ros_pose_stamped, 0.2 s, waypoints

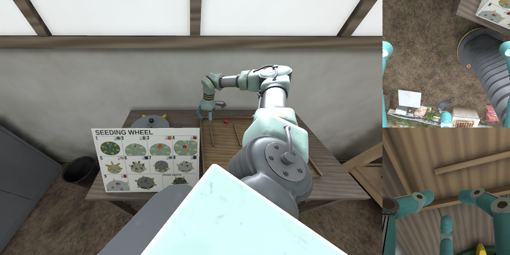R 391 -586 904, 0 0 -100, 6 100 0, 39, tips 0 -27 146, 24 14 146, -24 14 147. L 496 189 1209, 0 0 -100, 0 -100 0, 142, tips 0 82 147, 71 -41 147, -71 -41 147. Base. Head -50 46. Camera 77 -64 1445, 44 -53 -72, -77 -64 0
right_pose: {position: {x: 0.3913, y: -0.5856, z: 0.9040}, orientation: {x: 0.031, y: 1.000, z: 0.001, w: 0.001}}
right_gripper: {position: 0.0386}
right_thumb: {thumb_x: 0.0000, thumb_y: -0.0272, thumb_z: 0.1463}
right_index: {index_x: 0.0235, index_y: 0.0137, index_z: 0.1463}
right_middle: {middle_x: -0.0237, middle_y: 0.0139, middle_z: 0.1465}
left_pose: {position: {x: 0.4960, y: 0.1889, z: 1.2090}, orientation: {x: -1.000, y: 0.000, z: 0.001, w: 0.000}}
left_gripper: {position: 0.1421}
left_thumb: {thumb_x: 0.0000, thumb_y: 0.0820, thumb_z: 0.1466}
left_index: {index_x: 0.0711, index_y: -0.0411, index_z: 0.1465}
left_middle: {middle_x: -0.0711, middle_y: -0.0410, middle_z: 0.1465}
base: {forward: 0.0000, left: 0.0000, turn_left: 0.000}
head: {pan: -0.873, tilt: 0.802}

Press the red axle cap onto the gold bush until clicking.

right_pose: {position: {x: 0.3424, y: -0.6526, z: 0.8950}, orientation: {x: 0.109, y: 0.994, z: -0.001, w: 0.000}}
right_gripper: {position: 0.0383}
right_thumb: {thumb_x: 0.0000, thumb_y: -0.0271, thumb_z: 0.1461}
right_index: {index_x: 0.0237, index_y: 0.0135, index_z: 0.1462}
right_middle: {middle_x: -0.0230, middle_y: 0.0142, middle_z: 0.1465}
left_pose: {position: {x: 0.4960, y: 0.1891, z: 1.2091}, orientation: {x: -1.000, y: 0.000, z: 0.000, w: 0.000}}
